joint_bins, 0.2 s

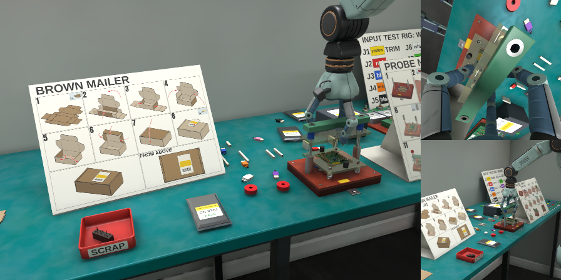R joints -1 5 114 -1 50 1, 392 7 116, 0 0 -100, 100 1 0, 56, tips 0 -42 147, 28 18 146, -28 17 146. Torso joints 163. Base. Camera -232 486 424, 89 -24 -39, -28 -96 -5

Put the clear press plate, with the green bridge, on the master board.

128 130 129 128 125 128 72 128 128 128 128 128 128 128 128 128 128 128 128 128
